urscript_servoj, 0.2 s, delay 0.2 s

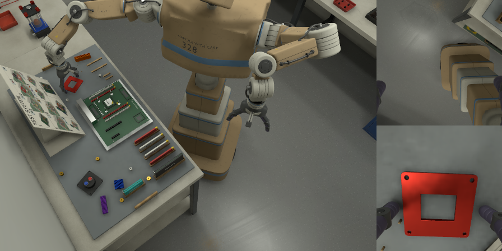R joints 72 78 -114 54 -51 20 78, 226 -694 24, 1 0 -100, 100 -7 1, 97, tips 0 -57 146, 0 57 147. L joints 143 28 -124 105 -73 42 -111, 368 255 360, 0 0 -100, 0 -100 0, 126, tips 0 75 146, 0 -74 147. Torso joints 556. Base. Camera 963 215 1388, -44 -15 -88, -31 95 0
servoj([1.2647, 1.3686, -1.9980, 0.9491, -0.8948, 0.3459, 1.3631]) # right
rq_move(59) # right
set_thumb([0.000, -0.057, 0.146]) # right
set_index([0.000, 0.057, 0.147]) # right
servoj([2.4983, 0.4840, -2.1724, 1.8307, -1.2710, 0.7315, -1.9316]) # left
rq_move(0) # left
set_thumb([0.000, 0.075, 0.146]) # left
set_index([0.000, -0.074, 0.147]) # left
set_torso([0.556])
set_base([0.000, 0.000, 0.0000])

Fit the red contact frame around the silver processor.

servoj([1.2673, 1.3647, -1.9984, 0.9438, -0.9029, 0.3458, 1.3610]) # right
rq_move(146) # right
set_thumb([0.000, -0.036, 0.146]) # right
set_index([0.000, 0.027, 0.146]) # right
servoj([2.4982, 0.4826, -2.1722, 1.8297, -1.2713, 0.7323, -1.9315]) # left
set_base([0.000, 0.000, -0.0005])
